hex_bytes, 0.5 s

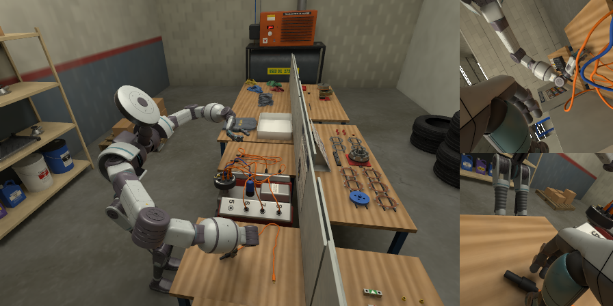R -46 1109 835, -10 99 -1, -49 -4 87, 35, tips 21 30 153, 34 86 155, 9 86 154. L 57 695 1341, 77 15 -62, 63 0 78, 44, tips 21 -26 153, 34 -91 154, 9 -91 154. Base. Camera 1148, -2 52 85, 100 4 0

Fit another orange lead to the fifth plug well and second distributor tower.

81A7E7910800800800B46800800800800800800800800800800800800800800800A10800800800800800800800800800800800800
